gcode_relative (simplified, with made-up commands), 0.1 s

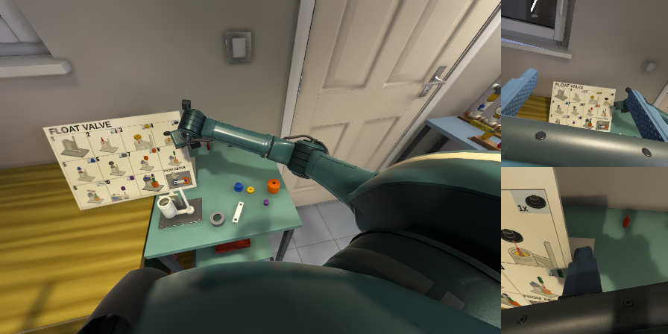R 656 -106 144, 70 2 -71, 3 -100 0, 0. L 285 354 565, 92 -39 -7, -39 -92 -1, 110. Base. Head -30 45. Camera 99 -41 534, 61 -35 -71, -50 -86 0

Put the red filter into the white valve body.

T1 G91 G1 X-2.3 Y-7.9 Z-1.0 A0.0 B0.0 C0.0 S0.1
